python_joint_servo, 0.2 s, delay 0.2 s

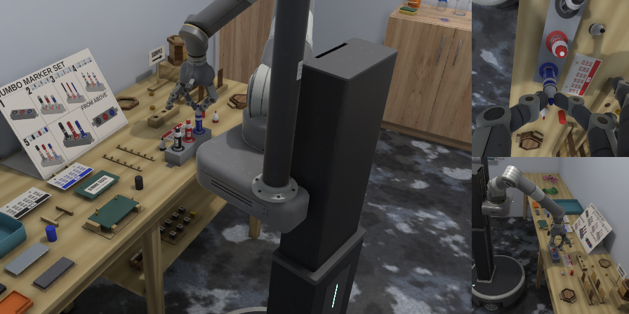R joints 65 52 51 109 -84 53 -12, 558 -256 946, 11 -14 -98, 91 42 4, 5, tips 0 -14 175, 30 96 176, 0 13 177, -30 96 175. Torso joints 862. Camera -494 801 1717, 53 -64 -55, -75 -66 4
arm.servo_j([1.128, 0.915, 0.892, 1.902, -1.461, 0.924, -0.204])
arm.gripper.move(0.005)
arm.move_thumb(0.000, -0.014, 0.175)
arm.move_index(0.030, 0.096, 0.176)
arm.move_middle(0.000, 0.013, 0.177)
arm.move_ring(-0.030, 0.096, 0.175)
torso.move(0.862)

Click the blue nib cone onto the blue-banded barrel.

arm.servo_j([1.139, 0.903, 0.910, 1.906, -1.448, 0.942, -0.221])
arm.gripper.move(0.000)
arm.move_thumb(0.000, 0.009, 0.163)
arm.move_index(0.030, 0.095, 0.177)
arm.move_middle(0.000, -0.024, 0.156)
arm.move_ring(-0.030, 0.095, 0.176)
